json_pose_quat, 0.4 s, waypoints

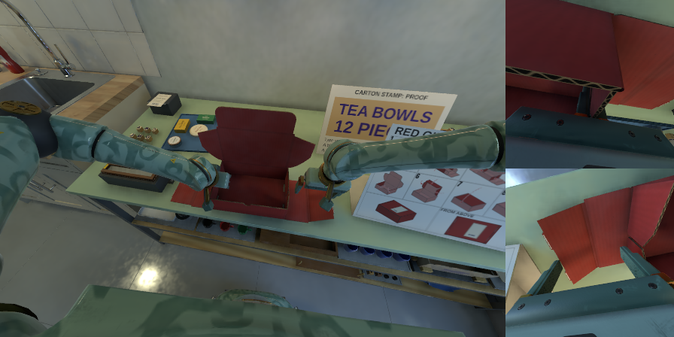R 452 -170 57, 18 2 -98, 4 100 3, 108. L 487 163 18, 47 -4 -88, 9 100 0, 3. Base. Head 6 52. Camera 149 6 540, 62 6 -78, 10 -100 0
{"right": {"position": [0.452, -0.170, 0.057], "rotation": [0.092, 0.023, 0.995, 0.011], "gripper": 0.108}, "left": {"position": [0.487, 0.163, 0.018], "rotation": [0.245, 0.043, 0.968, -0.009], "gripper": 0.003}, "base": [0.000, 0.000, 0.000], "head": [0.100, 0.901]}

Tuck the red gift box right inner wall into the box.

{"right": {"position": [0.455, -0.127, 0.082], "rotation": [0.091, 0.026, 0.995, 0.026], "gripper": 0.105}, "left": {"position": [0.488, 0.161, 0.007], "rotation": [0.252, 0.044, 0.967, -0.013], "gripper": 0.000}, "base": [0.000, -0.001, 0.000], "head": [0.098, 0.901]}
